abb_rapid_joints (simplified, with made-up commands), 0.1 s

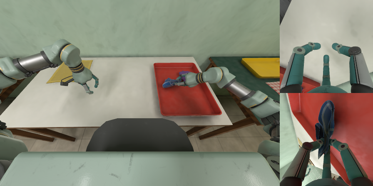R joints 44 60 -51 102 -115 60 6, 551 -267 82, 45 51 -74, -86 0 -52, 1, tips 0 -11 149, 6 5 148, -4 5 148. L joints 86 57 -86 112 -128 111 95, 451 297 139, 0 0 -100, 24 97 0, 37, tips 0 26 146, 23 -13 146, -23 -13 147. Torso joints 334. Base. Head 0 54. Camera 98 0 588, 58 0 -82, 0 -100 0
T_ROB_R: MoveAbsJ [44.5,59.9,-50.7,102.4,-114.7,59.9,5.7], v10, fine, tool0;
T_ROB_R: g_MoveTo 1.1;
T_ROB_R: Set_thumb [0.0,-10.6,148.6];
T_ROB_R: Set_index [6.2,5.1,148.5];
T_ROB_R: Set_middle [-4.4,5.4,148.5];
T_ROB_L: MoveAbsJ [85.9,57.1,-86.5,112.2,-128.2,110.7,95.2], v10, fine, tool0;
T_ROB_L: g_MoveTo 36.8;
T_ROB_L: Set_thumb [0.0,26.3,146.5];
T_ROB_L: Set_index [23.2,-13.0,146.2];
T_ROB_L: Set_middle [-22.6,-13.4,146.6];
Set_torso [333.7];
Set_base [0.0,0.0,0.0];
Set_head [0.1,54.4];

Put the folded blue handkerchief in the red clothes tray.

T_ROB_R: MoveAbsJ [38.1,62.7,-49.0,104.0,-110.7,52.2,0.2], v300, fine, tool0;
T_ROB_R: g_MoveTo 0.0;
T_ROB_R: Set_thumb [0.0,3.6,141.6];
T_ROB_R: Set_index [-8.2,-4.4,139.0];
T_ROB_R: Set_middle [9.7,-6.0,139.0];
T_ROB_L: MoveAbsJ [85.9,57.0,-86.5,112.1,-128.3,110.7,95.2], v10, fine, tool0;
T_ROB_L: Set_thumb [0.0,26.7,146.8];
T_ROB_L: Set_index [23.1,-12.9,146.1];
T_ROB_L: Set_middle [-23.1,-13.1,146.8];
